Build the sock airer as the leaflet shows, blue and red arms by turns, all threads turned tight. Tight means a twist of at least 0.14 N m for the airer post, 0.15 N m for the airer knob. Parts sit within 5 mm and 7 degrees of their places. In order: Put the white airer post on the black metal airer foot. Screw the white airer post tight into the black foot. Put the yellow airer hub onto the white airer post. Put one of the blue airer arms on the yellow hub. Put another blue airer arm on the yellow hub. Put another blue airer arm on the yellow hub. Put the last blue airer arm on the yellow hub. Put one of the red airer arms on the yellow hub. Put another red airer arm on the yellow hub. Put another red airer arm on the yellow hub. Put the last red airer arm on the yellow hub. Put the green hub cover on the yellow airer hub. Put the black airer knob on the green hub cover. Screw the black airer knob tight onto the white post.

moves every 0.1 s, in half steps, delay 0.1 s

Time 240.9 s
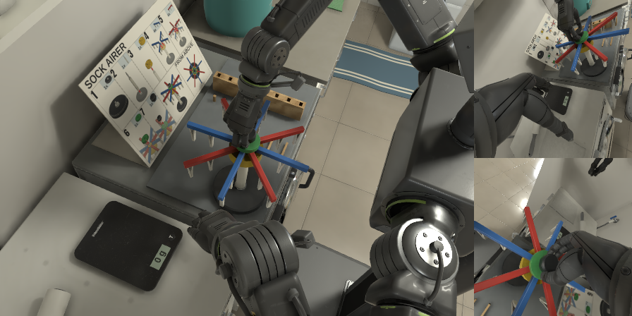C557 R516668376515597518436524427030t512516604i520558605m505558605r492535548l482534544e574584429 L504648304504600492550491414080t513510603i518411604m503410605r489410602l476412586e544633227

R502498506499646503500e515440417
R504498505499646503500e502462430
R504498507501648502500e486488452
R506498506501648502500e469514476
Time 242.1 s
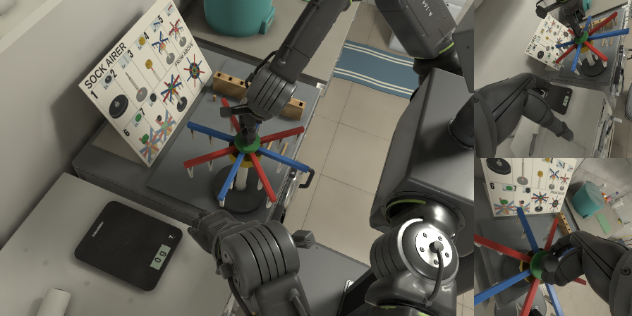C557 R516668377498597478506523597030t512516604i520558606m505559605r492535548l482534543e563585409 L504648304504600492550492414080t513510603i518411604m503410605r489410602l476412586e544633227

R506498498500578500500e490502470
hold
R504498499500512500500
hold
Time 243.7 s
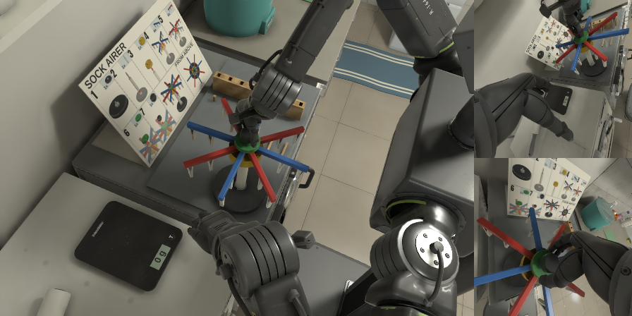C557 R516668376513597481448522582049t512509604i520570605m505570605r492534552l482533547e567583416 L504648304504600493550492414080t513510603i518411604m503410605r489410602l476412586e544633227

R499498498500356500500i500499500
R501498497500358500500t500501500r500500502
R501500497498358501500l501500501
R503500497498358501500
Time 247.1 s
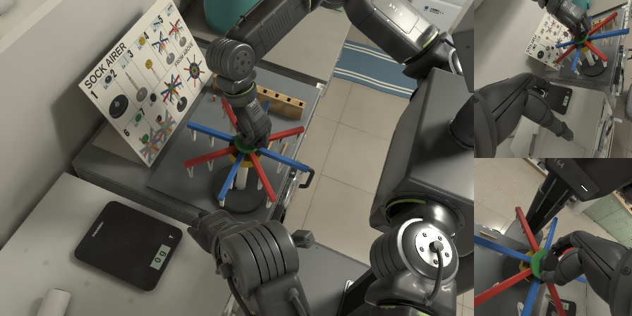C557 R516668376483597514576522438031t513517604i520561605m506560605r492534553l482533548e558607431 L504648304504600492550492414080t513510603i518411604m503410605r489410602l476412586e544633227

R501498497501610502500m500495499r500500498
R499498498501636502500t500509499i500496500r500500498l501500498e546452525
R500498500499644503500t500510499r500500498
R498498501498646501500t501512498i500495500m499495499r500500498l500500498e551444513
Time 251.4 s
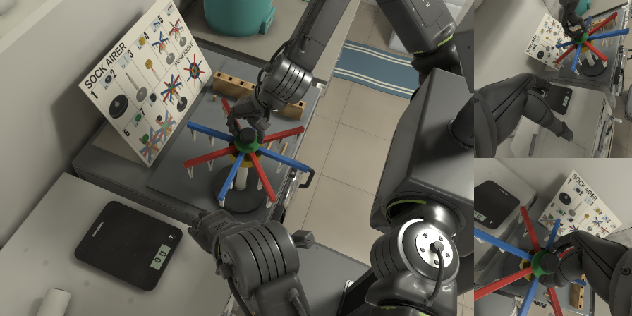C557 R516668376522597492410523538047t513510605i520569605m505569605r491534554l482533549e569590430 L504648304504600492550492414080t513510603i518411604m503410605r489410602l476412586e544633227

R503500497498356501500r500500501e514564575
R503500497500356500500
R504498499498358501500
R504498499498358501500
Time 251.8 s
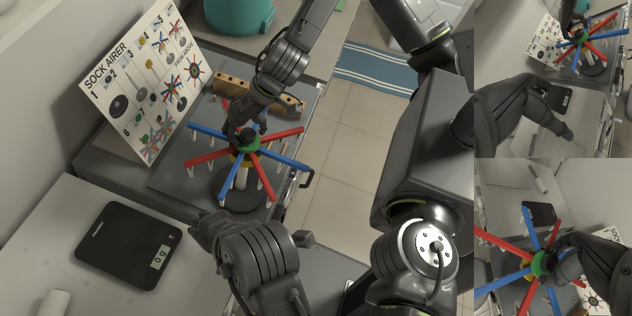C557 R516668376521597511411524461047t513510605i520569605m505569605r492534555l482533550e570601441 L504648304504600492550492414080t513510603i518411604m503410605r489410602l476412586e544633227

R506500500497358499500e478584528
R506500500497356499500
R508500499497356499500e461562492
R508500499498354501500e458542476
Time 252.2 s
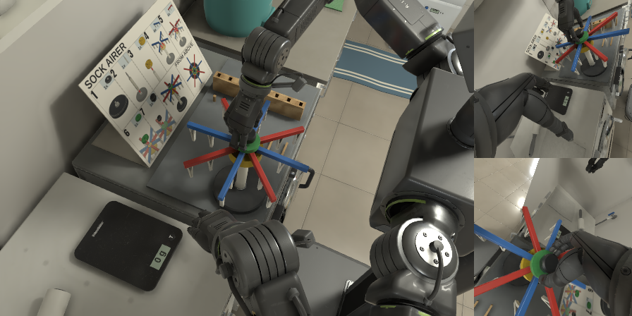C557 R516668376508597522467524409047t513510605i520569605m505569605r492534555l482533550e566614445 L504648304504600492550492414080t513510603i518411604m503410605r489410602l476412586e544633227

R508500499498354501500e458504457
R508500499500354500500e462470441
R507498502500356500500e463444426
R505498503500380500500e473442431
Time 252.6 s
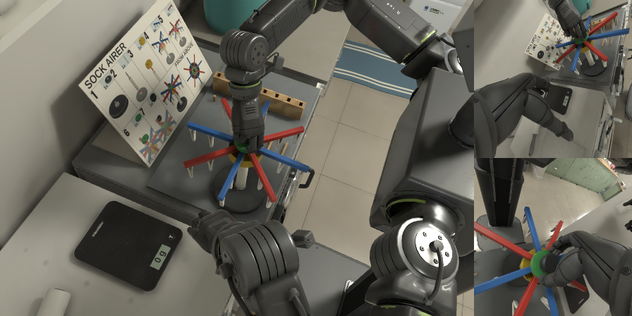C557 R517668376490597520544523413047t513510605i520569605m505569605r492534555l482533550e560612437 L504648304504600492550491414080t513510603i518411604m503410605r489410602l476412586e544633227

R503496503499424498500
hold
hold
hold
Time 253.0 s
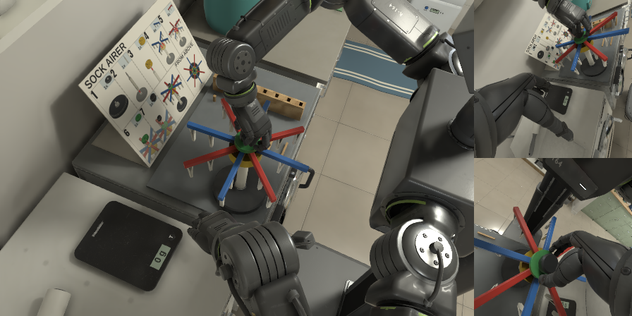C557 R517668376483598514577522440047t513510605i520569605m505569605r492534555l482533550e558607431 L504648304504600492550492414080t513510603i518411604m503410605r489410602l476412586e544633227

hold
R504500499501500502500t500503500i500497500m500497500
Rt500505500i500495500m500495500
Rt500505500i500495500m500495500
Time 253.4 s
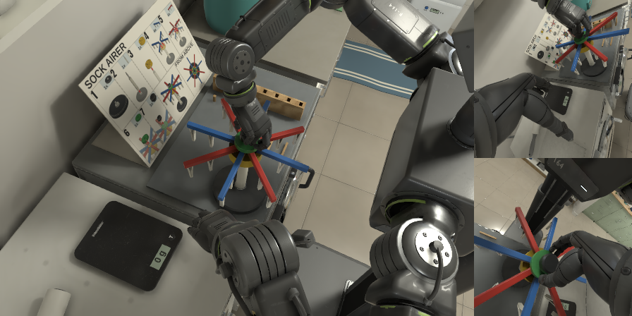C557 R517668376483597514577522440044t513511605i520568605m505567605r492534555l482533550e558607431 L504648304504600492550492414080t513510603i518411604m503410605r489410602l476412586e544633227

Rt500505500i500495500m500495500
Rt500504500i500495500m500495500
Rt500499500i500495500m500495500
Ri500494500
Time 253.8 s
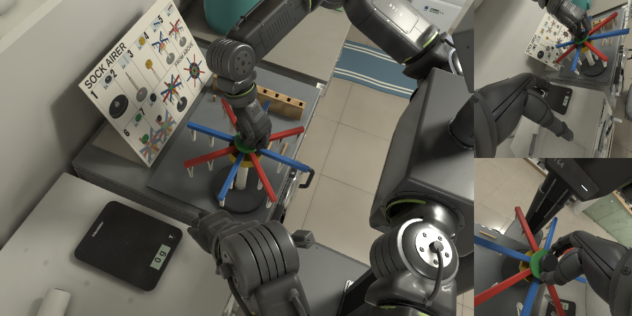C557 R517668376482597514577523440034t513515605i520561606m505561606r492534555l482533550e558607431 L504648304504600492550492414080t513510603i518411604m503410605r489410602l476412586e544633227

Rt500504499i500498499m500498499l501500500
Rt501511498i499498499m500497498r500500499l501500499
Rt501515497i499496499m500496498r500500497l501500498
R503498503500508500500t501513498i499495499
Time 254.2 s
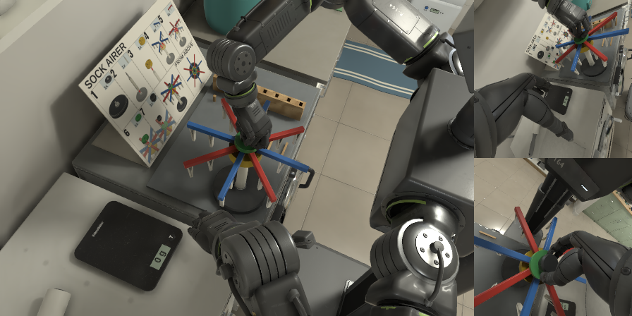C557 R517668376482597514577523440032t513516604i520561605m505560605r492534555l482533549e558607431 L504648304504600492550492414080t513510603i518411604m503410605r489410602l476412586e544633227

R503498501500546500500i499494499m500494499r500500498l501500498e512490511
R502498499500590500500i499493499r500500498l500500498
R500498500501626502500r500500498e540462527
R500498500499642503500m500494498r500500498l500500498
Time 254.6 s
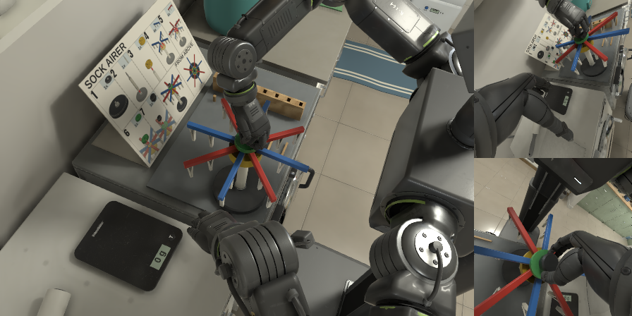C557 R516668376487597519557523421031t512516604i520560605m505560605r492534552l482533547e561604434 L504648304504600492550492414080t513510603i518411604m503410605r489410602l476412586e544633227

R500498500499646503500
R498498501496648501500t503512498r500500498l500501498
R499498503496648501500e548424484
R499498503497648503500
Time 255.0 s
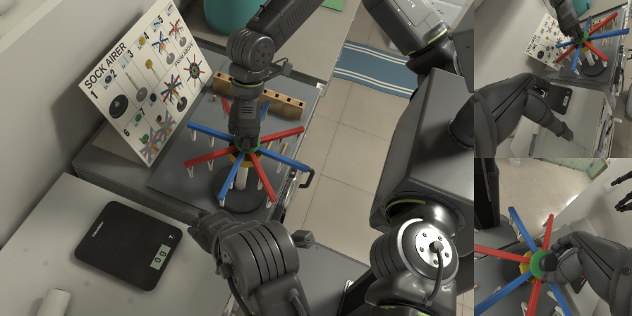C557 R516668376505597523481524405031t512516604i520560605m505560605r492534549l482534544e569594435 L504648304504600492550492414080t513510603i518411604m503410605r489410602l476412586e544633227

R501498504499646503500r500501499l500501499e538406431
R503498503499646503500e531412416
R503498503499648503500e522430413
R504498505499648503500e509450419
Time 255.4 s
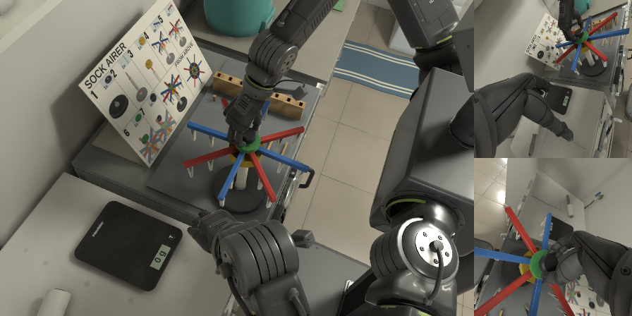C557 R516668376520597512417523449031t512516604i520560605m505560605r492535548l482535543e575580424 L504648304504600492550491414080t513510603i518411604m503410605r489410602l476412586e544633227

R504498505499648503500t504512498r500501499e495474439
R504498505501648502500e477500463
R506498504501648502500e461524485
R506498504501648502500e448542496
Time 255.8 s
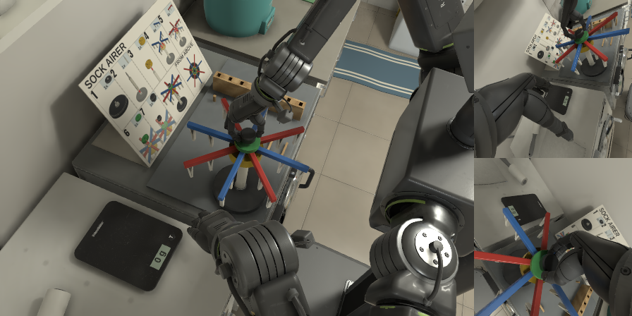C557 R516668377522597494407523527031t512517604i520560606m505561605r492536547l482535543e573578417 L504648304504600492550491414080t513510603i518411604m503410605r489410602l476412586e544633227

R507498502501648502500
R507498502503648501500
R508498499503648501500e460518450
R508498499502648499500e457530466
